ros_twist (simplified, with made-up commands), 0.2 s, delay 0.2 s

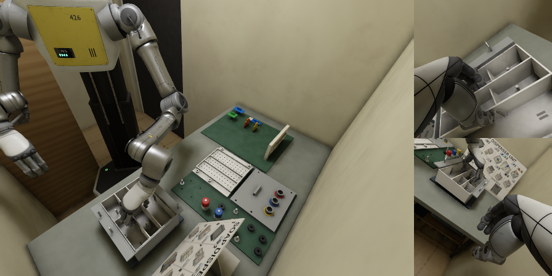R 505 -123 177, 7 6 -100, 76 64 9, 33, tips 14 26 135, 25 75 135, 6 76 135, -11 76 131. L 683 205 83, -2 -1 -100, -60 80 1, 43, tips 14 -21 134, 26 -80 136, 7 -81 135, -11 -81 131. Base. Camera 1049 342 752, -71 19 -67, 20 98 6

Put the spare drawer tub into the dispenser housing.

right_twist: {linear: {x: 0.000, y: 0.000, z: 0.000}, angular: {x: 0.00, y: 0.00, z: 0.00}}
right_gripper: {position: 0.033}
right_thumb: {thumb_x: 0.000, thumb_y: 0.000, thumb_z: 0.000}
right_index: {index_x: 0.000, index_y: 0.000, index_z: 0.000}
right_middle: {middle_x: 0.000, middle_y: 0.000, middle_z: 0.000}
right_ring: {ring_x: 0.000, ring_y: 0.000, ring_z: 0.000}
left_twist: {linear: {x: 0.000, y: 0.000, z: 0.000}, angular: {x: 0.00, y: 0.00, z: 0.00}}
left_gripper: {position: 0.045}
left_thumb: {thumb_x: -0.003, thumb_y: 0.052, thumb_z: 0.008}
left_index: {index_x: 0.003, index_y: -0.033, index_z: 0.005}
left_middle: {middle_x: 0.000, middle_y: -0.020, middle_z: 0.003}
left_ring: {ring_x: 0.000, ring_y: -0.015, ring_z: 0.000}
cmd_vel: {linear: {x: 0.000, y: 0.000}, angular: {z: 0.00}}
